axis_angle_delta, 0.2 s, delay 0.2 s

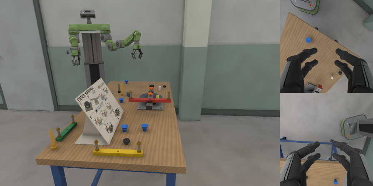R 566 -138 253, 0 -1 -100, -98 21 0, 33, tips 19 -25 146, 18 25 146, -18 25 146, -18 -25 146. L 557 529 291, 0 0 -100, -23 97 0, 48, tips 18 32 147, 18 -32 147, -18 -32 147, -18 32 147. Base. Camera 2554 170 572, -93 18 -33, 19 98 -2

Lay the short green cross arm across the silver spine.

right position: 0.1 -0.4 -0.1; rotation: 0.91 0.41 -0.06 0.2; gripper: 3.3; index: 0.0 0.0 0.0; middle: 0.0 0.0 0.0; ring: 0.0 0.0 0.0
left position: 0.2 -0.4 0.1; rotation: 0.97 0.22 -0.09 0.2; gripper: 4.8; thumb: 0.0 0.0 0.0; index: 0.0 0.0 0.0; middle: 0.0 0.0 0.0; ring: 0.0 0.1 0.0
base: 2.4 -2.4 1.2
